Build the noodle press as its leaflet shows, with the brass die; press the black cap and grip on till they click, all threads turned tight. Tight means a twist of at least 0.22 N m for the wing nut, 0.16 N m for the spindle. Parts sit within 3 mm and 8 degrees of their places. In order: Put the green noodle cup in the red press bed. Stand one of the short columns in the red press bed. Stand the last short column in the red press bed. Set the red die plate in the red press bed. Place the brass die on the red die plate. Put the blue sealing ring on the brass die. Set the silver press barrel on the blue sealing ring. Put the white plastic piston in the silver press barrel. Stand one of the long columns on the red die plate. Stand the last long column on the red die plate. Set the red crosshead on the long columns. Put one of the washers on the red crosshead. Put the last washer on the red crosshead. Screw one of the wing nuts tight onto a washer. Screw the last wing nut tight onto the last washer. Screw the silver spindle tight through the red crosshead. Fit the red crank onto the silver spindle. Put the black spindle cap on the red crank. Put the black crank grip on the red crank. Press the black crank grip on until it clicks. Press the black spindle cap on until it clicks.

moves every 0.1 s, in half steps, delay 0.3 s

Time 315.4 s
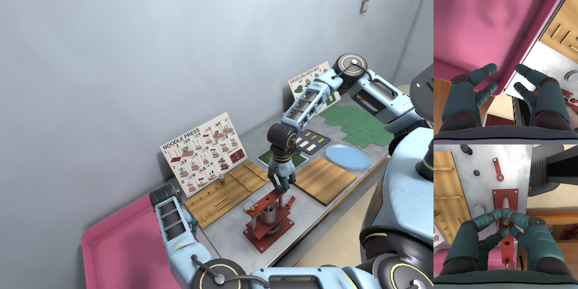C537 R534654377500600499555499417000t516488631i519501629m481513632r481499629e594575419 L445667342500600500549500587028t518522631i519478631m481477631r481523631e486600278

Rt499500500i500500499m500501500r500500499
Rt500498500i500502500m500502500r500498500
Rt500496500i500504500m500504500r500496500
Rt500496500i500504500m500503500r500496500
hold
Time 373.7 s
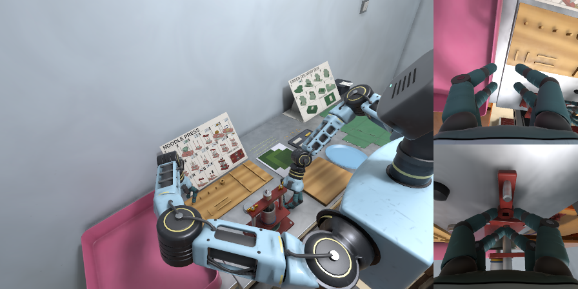C537 R543700389465584458575498434022t519481630i519519630m481503629r481493629e621609430 L441667379500600500569500572028t518522631i519478631m481477631r481523631e465600307

R502344499t500512496i501481492m500484491r500516492
R500338497t500514495i501478491m500482489r500519490e544432485
R498340494500500500500t500516494i501475489m500479487r500521488
R490342487500502500500t500517493i501473487m500477485r500523486
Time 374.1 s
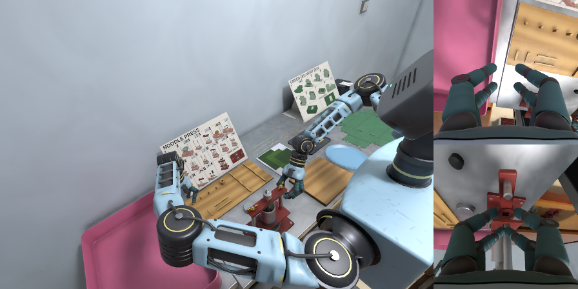C537 R543678389465584458575499434022t519481630i519519630m481504629r481493629e629598430 L441667379500600500569500572028t518522631i519478631m481477631r481523631e465600307

R469354468500506497500i501473487
R447370450500512497500i501473487
R423394428499518496500i501473487
R408414411499522496500
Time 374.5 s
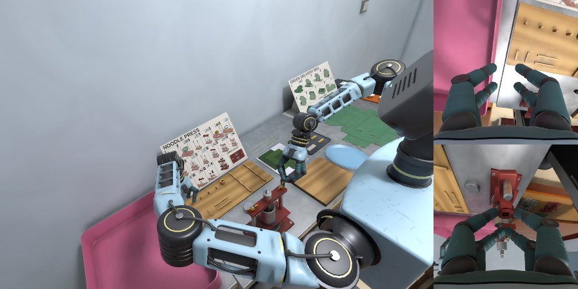C537 R541652387464584459574499432022t519482630i519519630m481503629r481493629e633587426 L441666379500600500569500572028t518522631i519478631m481477631r481523631e465600307

R406432408500524497500e394426445
R412448413500522497500
R432474433502518499500i501473487
R454500455500512500500i501473487
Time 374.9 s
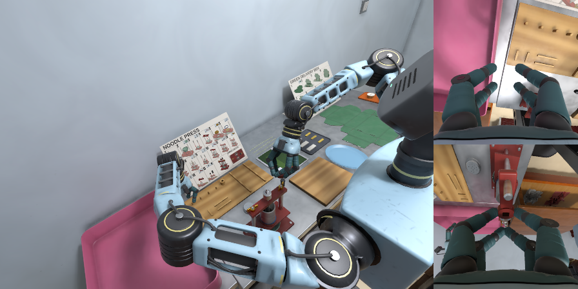C537 R527636375463586464565497424022t519482630i519519630m481503629r481493629e618574420 L440667379500600500569500572028t518522631i519478631m481477631r481523631e465600307

R478518477500508500500i501473487
R491526492i502473487
R499520498i502473487
R502512499i502473487
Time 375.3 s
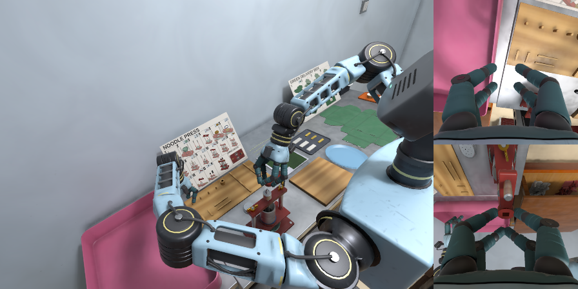C537 R517634365461586468559497419022t519482630i519519630m481503629r481493629e607568413 L440667379500600500569500572028t518522631i519478631m481477631r481523631e465600307

R503506498t499511496i502481492m500484491r500516492
Rt499506498i502488496m500491496r500509496
R504502499i502488496
Ri502488496
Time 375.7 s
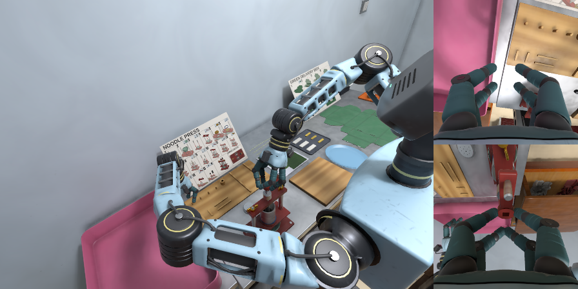C537 R517637365461586468558496419022t519482630i519519630m481503629r481493629e606569413 L440667379500600500569500572028t518522631i519478631m481477631r481523631e465600307

Ri502488496
Ri502488496
Ri502488496
Ri502488496
R503500500502500499500i502488496
R500500500504500492500i502488496
R500500500508500487500i502488496
R500500500508500487500i502488496
